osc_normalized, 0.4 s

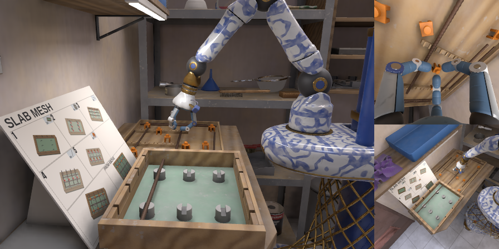R 546 -47 74, 29 0 -96, 96 1 29, 23, tips 0 -20 133, 17 10 133, -17 10 133. Base. Camera 448 1049 390, 5 -96 -26, -100 -5 1

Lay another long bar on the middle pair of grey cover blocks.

[-0.003, -0.061, -0.087, 0.002, -0.008, -0.010, 0.67, 0.000, 0.000, 0.000, 0.000, 0.000, 0.000, 0.000, 0.000, 0.000, 0.000, 0.000, 0.000]
